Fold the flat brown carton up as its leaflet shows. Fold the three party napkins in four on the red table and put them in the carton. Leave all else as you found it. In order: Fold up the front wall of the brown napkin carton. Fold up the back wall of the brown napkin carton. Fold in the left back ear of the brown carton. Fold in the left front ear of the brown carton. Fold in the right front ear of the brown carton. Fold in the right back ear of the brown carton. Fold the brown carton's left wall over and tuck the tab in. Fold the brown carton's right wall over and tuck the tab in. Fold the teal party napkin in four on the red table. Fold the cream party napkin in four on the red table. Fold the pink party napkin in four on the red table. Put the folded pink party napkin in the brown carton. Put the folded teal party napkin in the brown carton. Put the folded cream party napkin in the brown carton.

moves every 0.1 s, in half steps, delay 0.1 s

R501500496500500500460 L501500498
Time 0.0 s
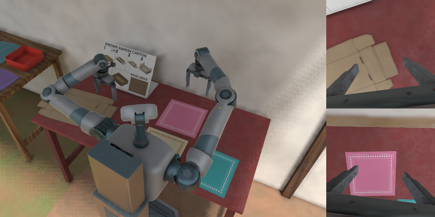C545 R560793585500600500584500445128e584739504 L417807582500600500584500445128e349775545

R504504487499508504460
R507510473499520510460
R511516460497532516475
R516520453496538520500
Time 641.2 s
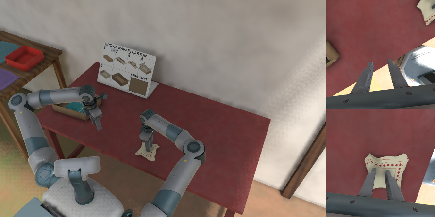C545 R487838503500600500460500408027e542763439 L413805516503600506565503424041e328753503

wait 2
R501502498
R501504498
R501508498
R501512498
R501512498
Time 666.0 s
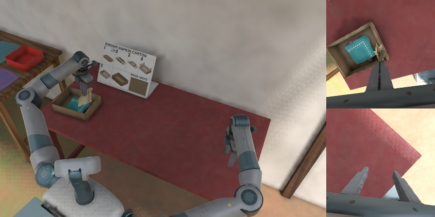C545 R590797458500600499508499400071e586750375 L383792571488599504580512441003e337748507

L400508572505476504500e509496503
L402508573507478504500
L402508573507478504500
L401508570507478504500
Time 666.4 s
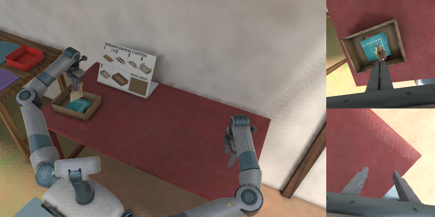C545 R590797458500600499508499400071e586750375 L367793584486599504587514452003e338748507

L403510569507476504500
L417510559507480504500
L437508544505486504500
L462504525505492504500
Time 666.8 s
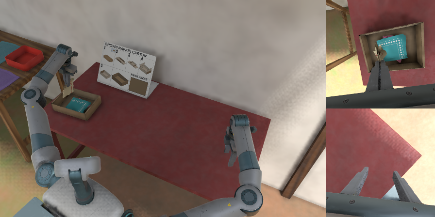C545 R590797458500600499508499400071e586750375 L354795593484599505591516462003e342749509

hold
hold
hold
hold
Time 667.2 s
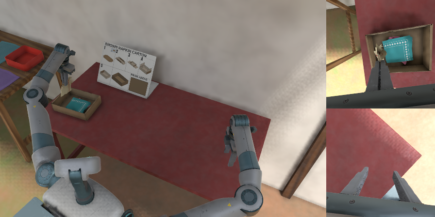C545 R590797458500600499508499400071e586750375 L350795596483598506592518465003e344749510

hold
hold
L504500495
L504498495
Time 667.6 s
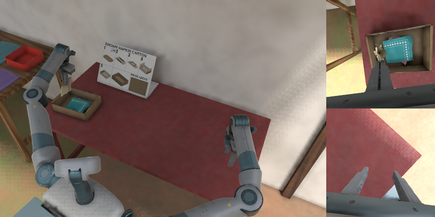C545 R590797458500600499508499400071e586750375 L350795596483598506592518465003e344749510

hold
hold
hold
L501512496
L504524495
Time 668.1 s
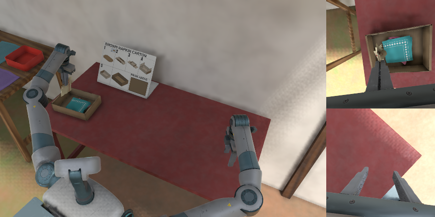C545 R590797458500600499508499400071e586750375 L351795595483598506592518465003e344749510

L504540495
L506550494
L508556494e493518502
L509558492
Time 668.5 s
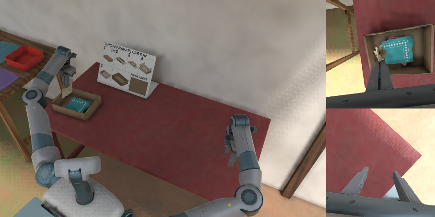C545 R590797458500600499508499400071e586750375 L351801595483598506592518465003e341753510

L511558493501500503500
L511558491503500505500
L516550490505500510500
L518540489506500515500
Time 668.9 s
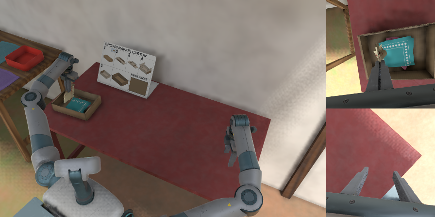C545 R590797458500600499508499400071e586750375 L353811594481598507591520465003e339756509

L525528489507500517500
L527522488508500520500
L528522486508500520500
L526520485508500520500
